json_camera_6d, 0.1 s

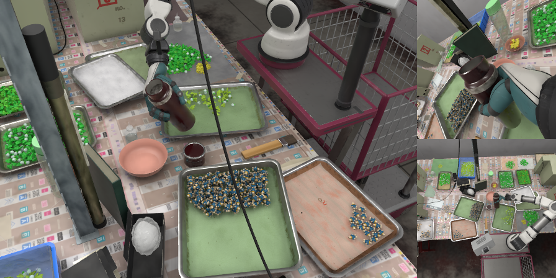R -97 -85 1102, 68 72 -12, -73 69 0, 45, tips 13 16 123, 22 73 124, 4 78 125, -12 85 122. Camera 887, 0 -71 -71
{"arm": {"position": [-0.097, -0.085, 1.102], "rotation": [-0.082, -0.090, -0.993, -0.726, 0.687, -0.003], "gripper": 0.045, "thumb": [0.013, 0.016, 0.123], "index": [0.022, 0.073, 0.124], "middle": [0.004, 0.078, 0.125], "ring": [-0.012, 0.085, 0.122]}}

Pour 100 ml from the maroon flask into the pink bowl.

{"arm": {"position": [-0.090, -0.074, 1.102], "rotation": [-0.172, 0.007, -0.985, -0.659, 0.743, 0.120], "gripper": 0.030, "thumb": [0.018, 0.053, 0.113], "index": [0.021, 0.052, 0.119], "middle": [0.004, 0.066, 0.122], "ring": [-0.012, 0.077, 0.121]}}
